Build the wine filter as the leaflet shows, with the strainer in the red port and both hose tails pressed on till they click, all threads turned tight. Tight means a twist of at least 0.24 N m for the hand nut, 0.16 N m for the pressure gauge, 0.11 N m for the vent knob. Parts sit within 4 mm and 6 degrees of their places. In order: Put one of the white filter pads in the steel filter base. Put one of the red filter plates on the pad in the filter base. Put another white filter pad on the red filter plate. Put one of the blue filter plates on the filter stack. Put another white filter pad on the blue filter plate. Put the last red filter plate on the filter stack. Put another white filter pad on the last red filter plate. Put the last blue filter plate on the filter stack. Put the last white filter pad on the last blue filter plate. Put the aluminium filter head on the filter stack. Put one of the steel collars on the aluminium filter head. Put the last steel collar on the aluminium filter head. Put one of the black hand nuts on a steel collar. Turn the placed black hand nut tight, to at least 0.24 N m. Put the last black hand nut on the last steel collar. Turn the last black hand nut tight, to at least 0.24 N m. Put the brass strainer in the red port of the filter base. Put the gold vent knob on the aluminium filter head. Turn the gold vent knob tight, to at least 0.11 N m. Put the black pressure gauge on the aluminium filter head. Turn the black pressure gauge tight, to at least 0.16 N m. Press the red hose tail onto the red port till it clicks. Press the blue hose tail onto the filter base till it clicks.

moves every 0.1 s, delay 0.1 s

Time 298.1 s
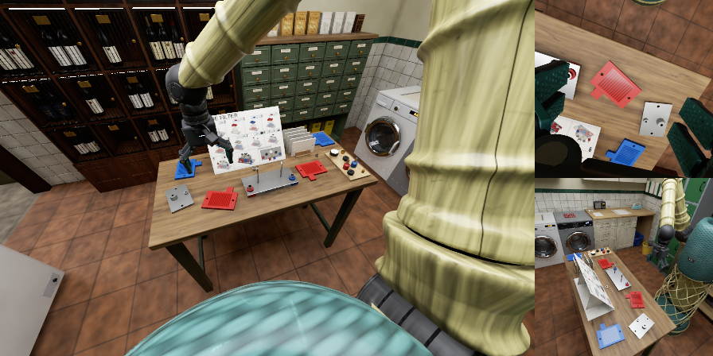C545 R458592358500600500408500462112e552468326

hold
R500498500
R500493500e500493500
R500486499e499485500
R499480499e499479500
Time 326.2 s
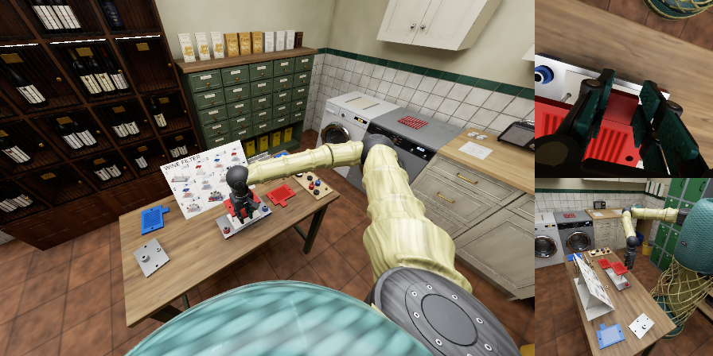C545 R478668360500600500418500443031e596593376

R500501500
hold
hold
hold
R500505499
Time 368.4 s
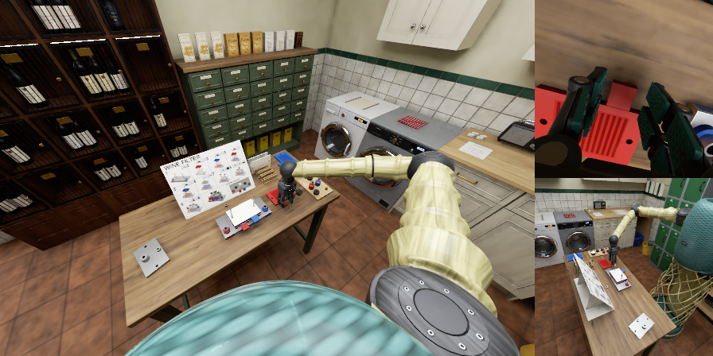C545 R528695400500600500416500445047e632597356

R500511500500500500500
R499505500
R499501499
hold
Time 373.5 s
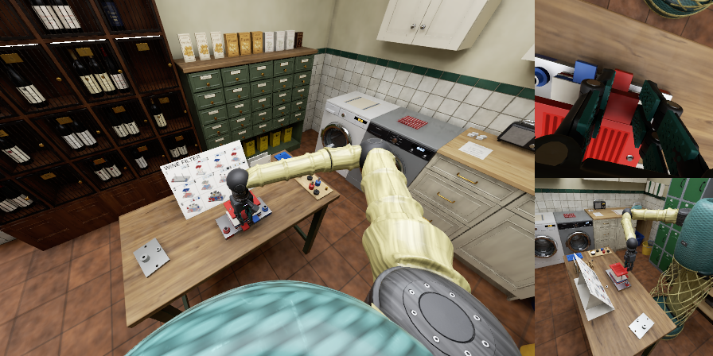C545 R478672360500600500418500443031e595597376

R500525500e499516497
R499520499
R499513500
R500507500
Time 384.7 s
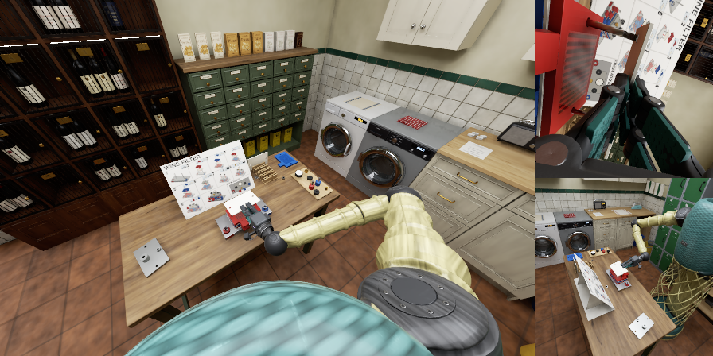C545 R479670371444516581490401513003e624630349

hold
hold
hold
R499504500499500499500
R499509500497500498500
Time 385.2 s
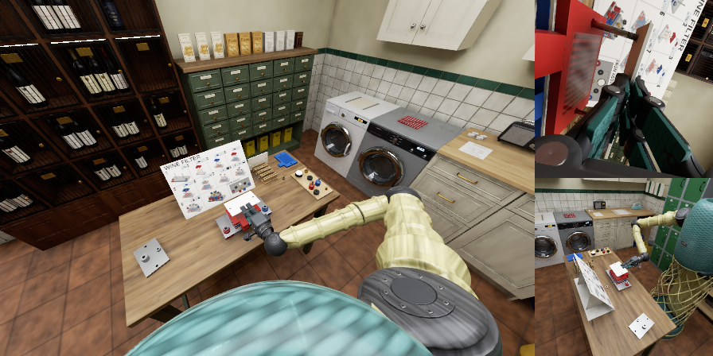C545 R479670371444516581490401513003e624630349

R499514500496500498500
R499517501495500497500
R499515501496500497500e499504499
R499512500
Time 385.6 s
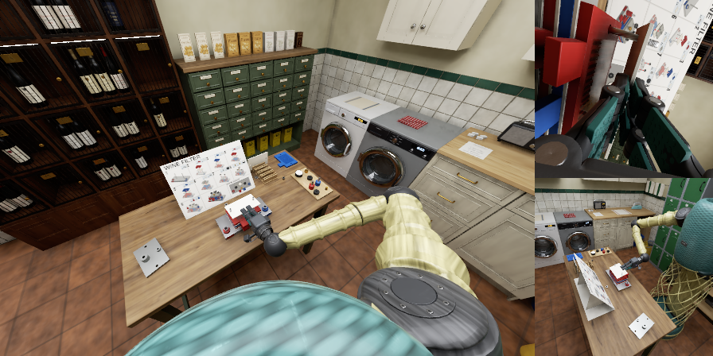C545 R479676371445522581487403518003e623630350

R499508500
R499504500
hold
hold
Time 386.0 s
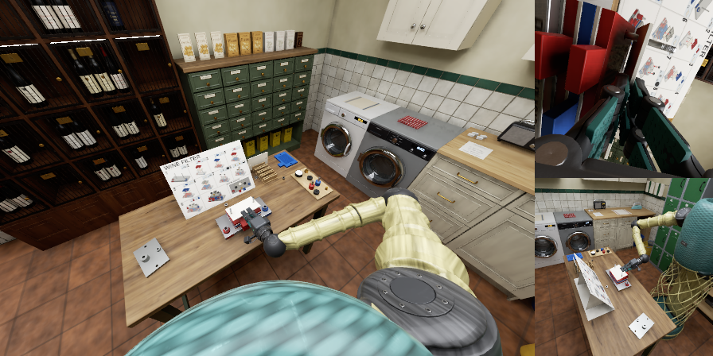C545 R479679371446524580486403520003e623632349

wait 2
R499500501500500500505
hold
R500499500500500500510
R500498499500500500504
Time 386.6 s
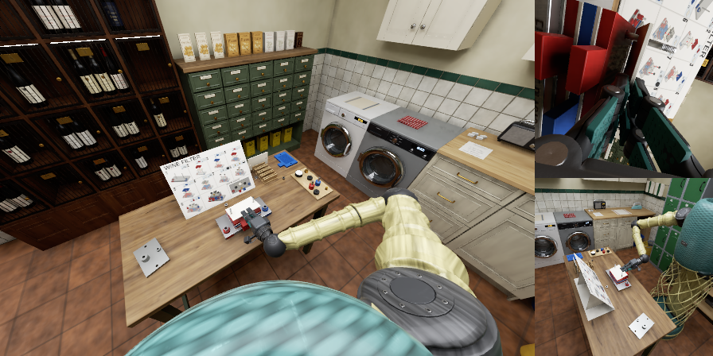C545 R479680371446525580486403520003e623632349

R502498496
R506496491
R509494486500500500504
R512491482
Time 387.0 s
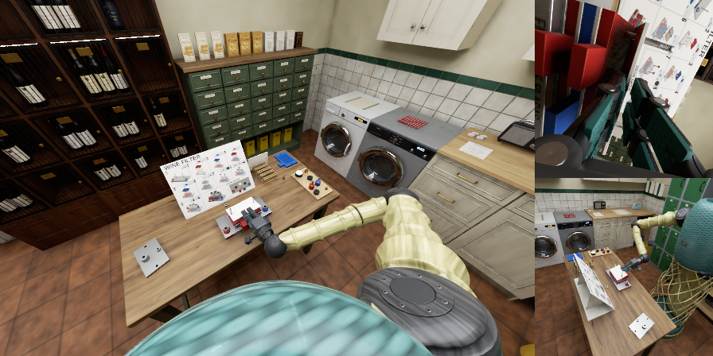C545 R480678369446525580486403520010e624631349

R513488481500500500507
R512483488
R510478499e515487495
R511474517
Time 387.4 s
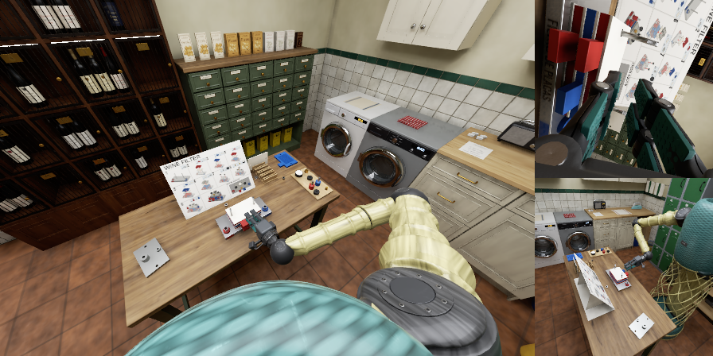C545 R485673363445525580486403520019e629628347

R512472531500500500505
R513469544
R514470551500500500504
R516470555e520466494
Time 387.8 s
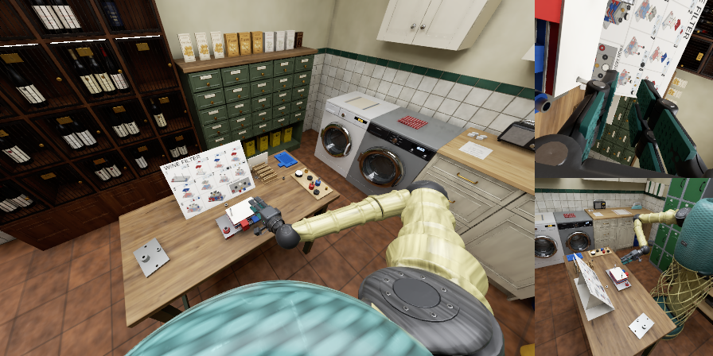C545 R491662374445525580486403520024e637616346

R516473556498500499505e519469493
R516479556496500497500e514472495
R516485557494500496504e509474498
R517492560492500494500e505476501
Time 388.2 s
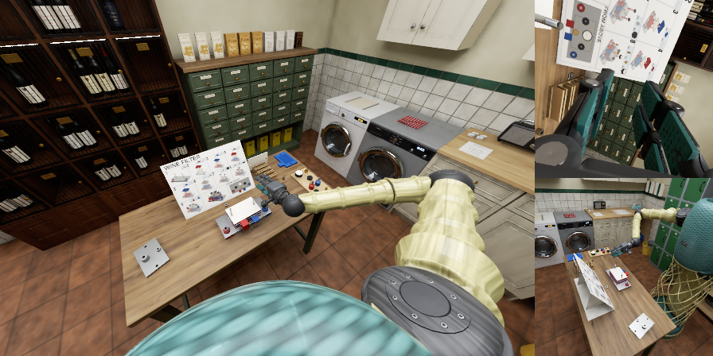C545 R497651399446528579484404523033e644603344

R518497561490500493504e501479504
R518499560489500492500
R518500560488500492505
R517503560487500491500
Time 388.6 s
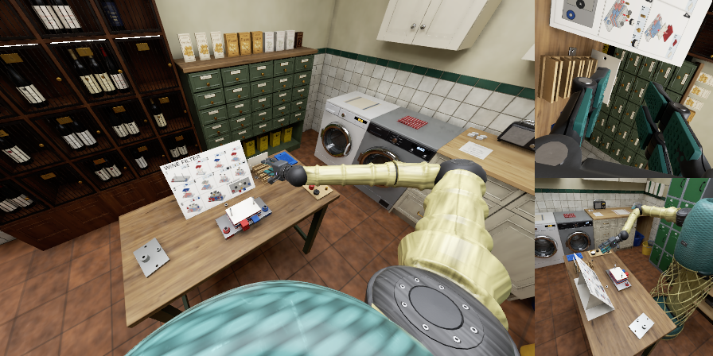C545 R505649425449544574475410536042e644594345

R517508557486500490500
R515516551484500489500e475481524
R514524545482501487500e469487527
R513533542479501485500e462495530
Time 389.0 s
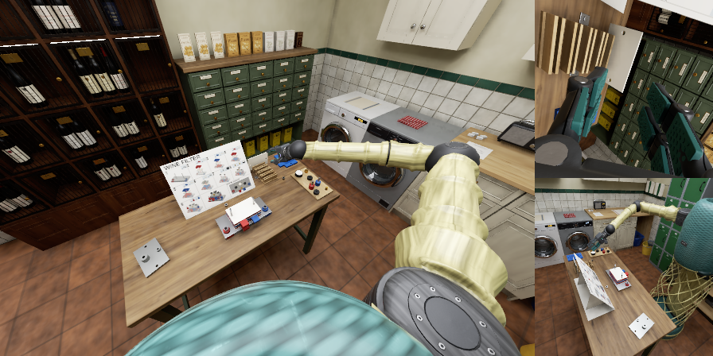C545 R512653450457565563463424553047e637584354

R512540541477500483500e452499534
R512543538476500483500e445504535
R511541536477501484500
R510537533479501485500
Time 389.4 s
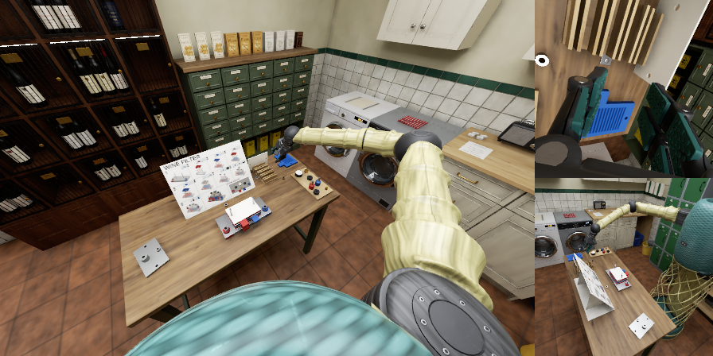C545 R518669468475589538449455573047e617583367

R509532529482500486500
R508530525484500487500
R506524520487500489500
R504519514490501492500
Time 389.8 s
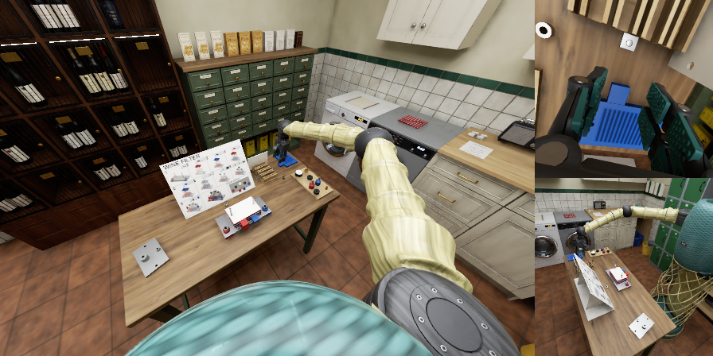C545 R523682481493599510443487581047e589589379

R504511508494501495500
R502506502
R501503499500500498500
R500501499
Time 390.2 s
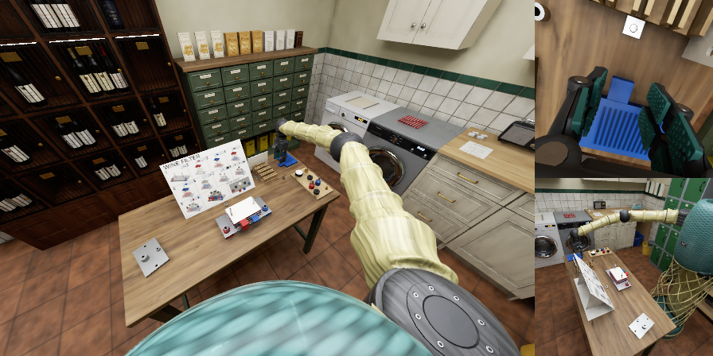C545 R524688486499600500443500582047e574594382

hold
hold
R500503499
R500508499
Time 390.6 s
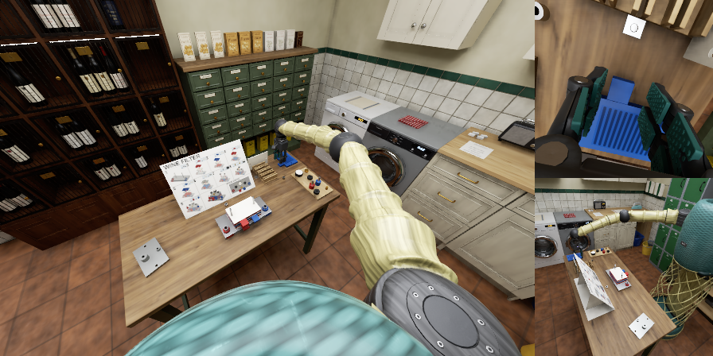C545 R524688486500600500443500582047e573594382

R500515499
R499520499
R500521499
R500517499
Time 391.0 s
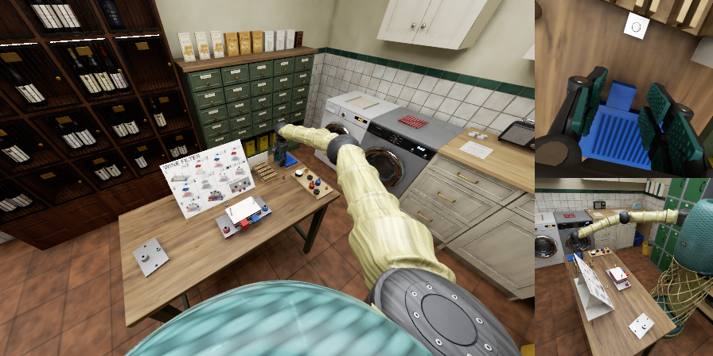C545 R524694486501600500443500582047e571598382

R499510499
R499505499
hold
hold
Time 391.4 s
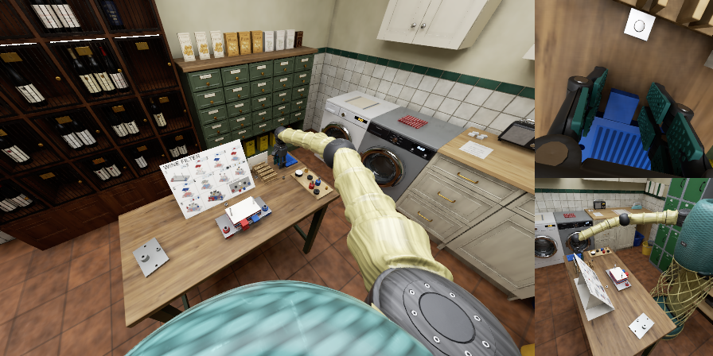C545 R524699486501600500443500582047e569601382

R500499500500500500477
hold
hold
hold
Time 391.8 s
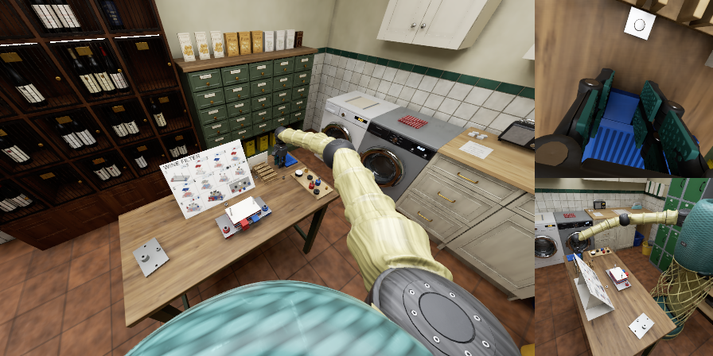C545 R524699486500600500443500582031e569601382

hold
hold
R500497499500500499490
R499493499
R499486498
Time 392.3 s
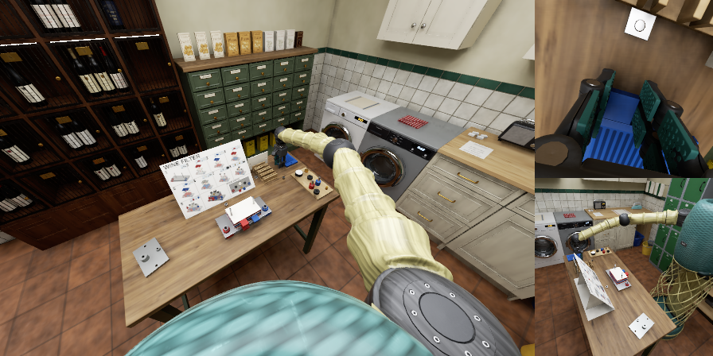C545 R524699486501600500443501582031e569601382

R500480495
R500472486
R499467476
R499465465
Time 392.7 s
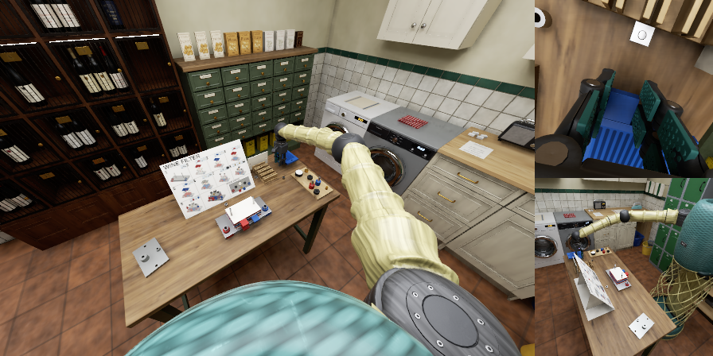C545 R525690481502600500443501582031e576595381

R499465456
R499464451
R499463448
R499463447
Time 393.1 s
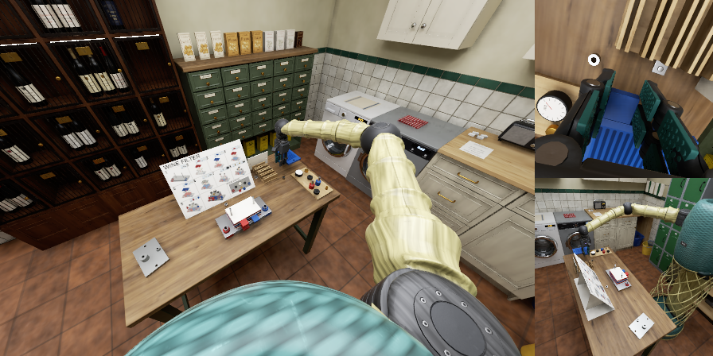C545 R524675463501600501443500582031e596582377

R498465448e537482483
R496468448499496500500e532487484
R493472447499491500500e528489485
R489480445499484500500
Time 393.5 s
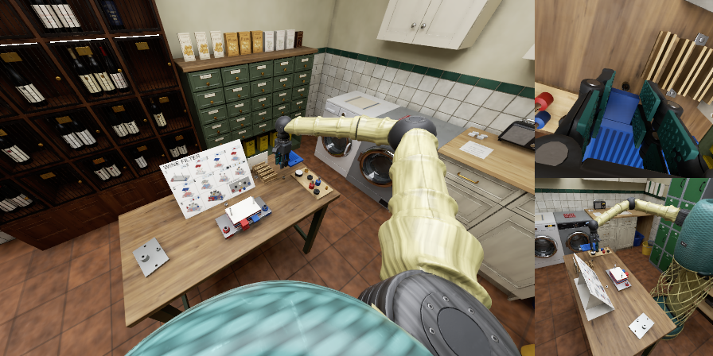C545 R523661441501600501440499580031e613574370

R485486444499477500500
R481494443499470499500
R477497442499465499500
R476499442499464500500e501500499
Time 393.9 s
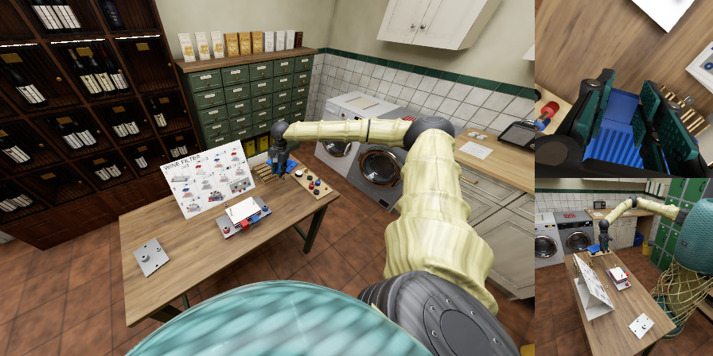C545 R517657417501600501415500552031e621572365

R477499442499464500500e500502500
R477500441499463500500
R476500442499463500500
R475502444499464500500
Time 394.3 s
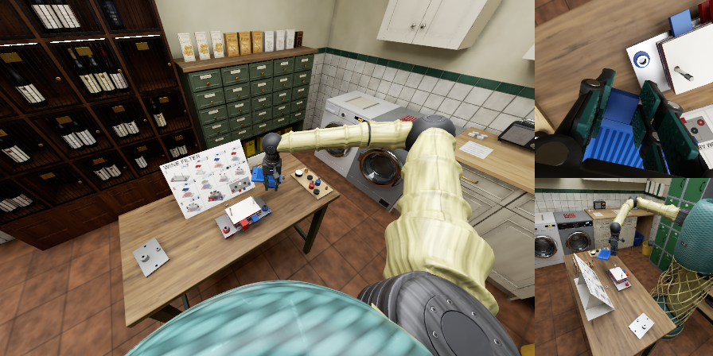C545 R507657392500600501400500501031e621571365

R473504448500465500500
R472508457500470500500e478504513
R473511468499476500500e474507514
R478512480499484500500
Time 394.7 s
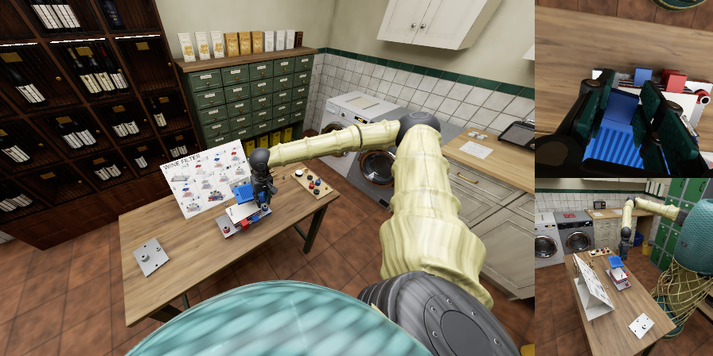C545 R496659373501600501411501455031e613570370

R484509490500490501500
R491505495500495501500
R496502498
R499500499500499500500
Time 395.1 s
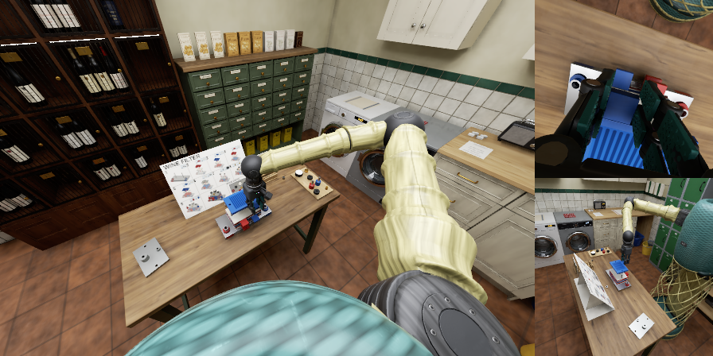C545 R491663368501600500417500444031e606572373

hold
R499499500501500501500
hold
hold
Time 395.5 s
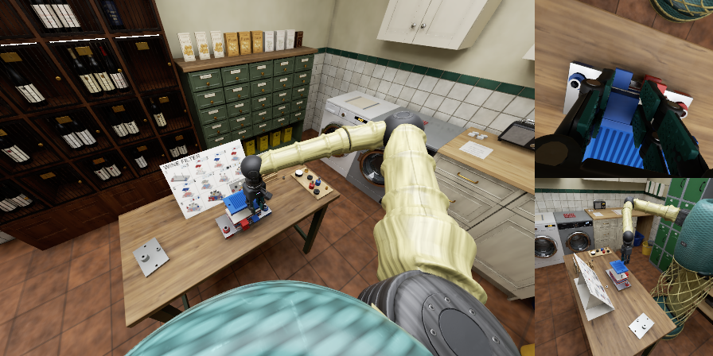C545 R490663368500600500418500443031e605572373

R500500499
R499502500
R499504500500499500500
R499506500
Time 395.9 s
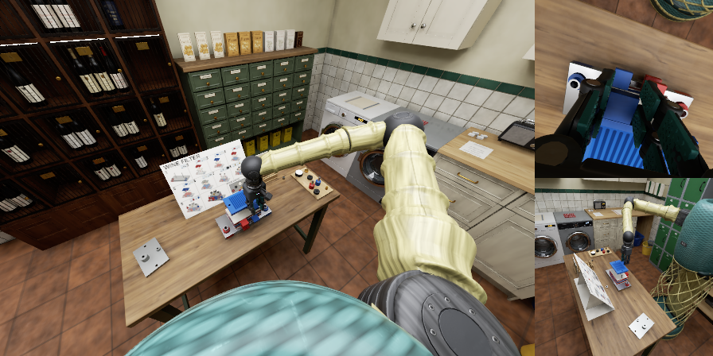C545 R490664368500600500418500443031e605572373

R500507500
R500507500
R500505499
R499503499
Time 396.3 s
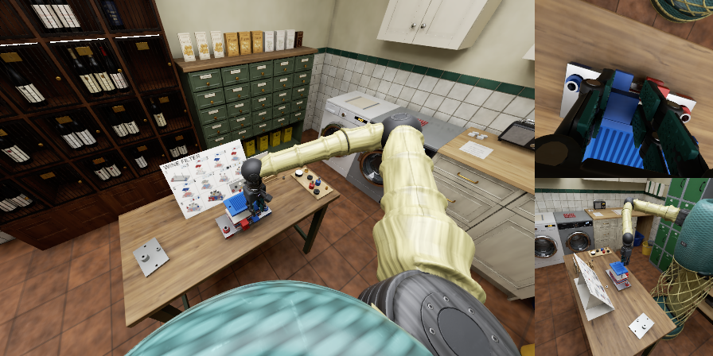C545 R490667368500600500418500443031e605573374

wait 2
R500499500
hold
R500500500
R500504500
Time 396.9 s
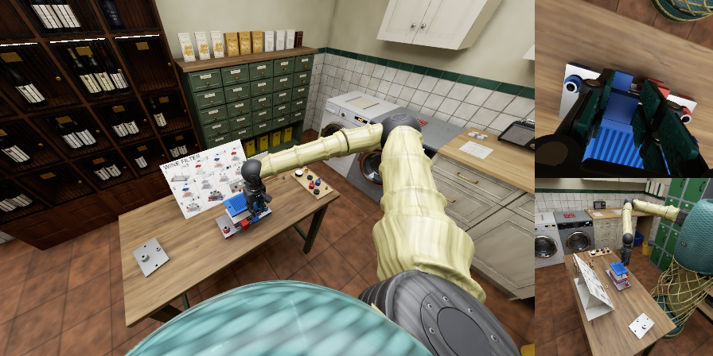C545 R490667368500600500418500443031e604574374

R500509499
R499518499e498512502
R499524500
R500522500
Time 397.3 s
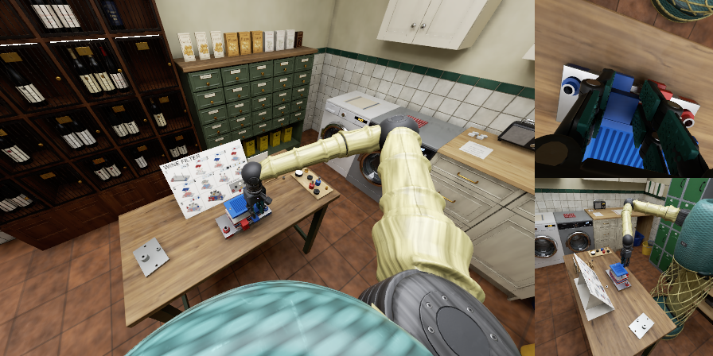C545 R490672368501600500418500443031e604576374

R500516500
R500509499
R499504499
hold
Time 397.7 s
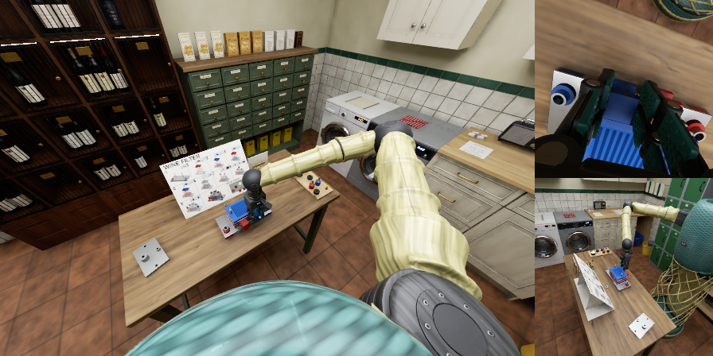C545 R490679368501600500418500443031e602580375

R500500500
hold
hold
R500499499501500500505
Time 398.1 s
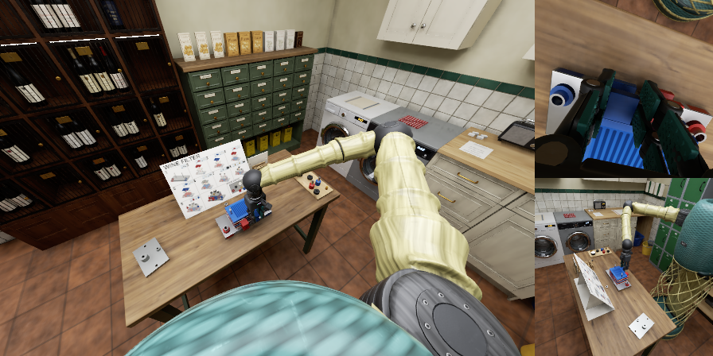C545 R490680368500600500418500443031e602580375

hold
R499500500500500500510
R499498500500500500507
R500495500
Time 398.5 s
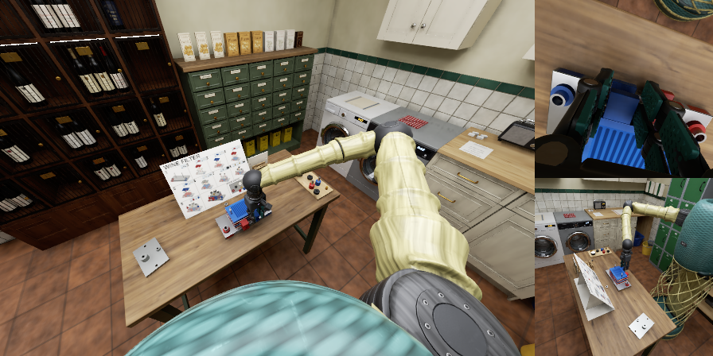C545 R490680369500600501418500443042e602580375

R500488500
R500481501500500500504e506493498
R503473507
R507469514
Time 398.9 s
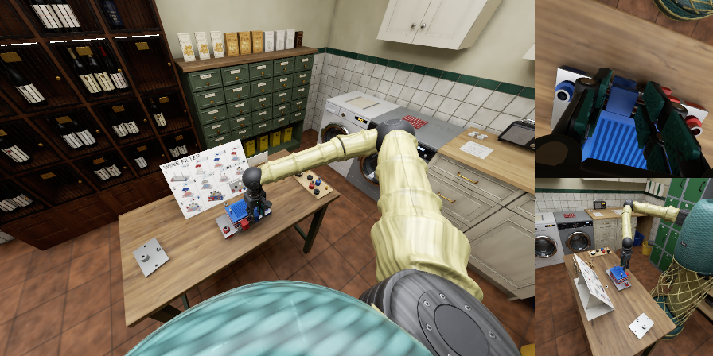C545 R490675369500600501418500443039e604578374

R511466526499500500494
R515467537499502500489e519486490
R514471547500507500500e515491492
R510478553500512499495
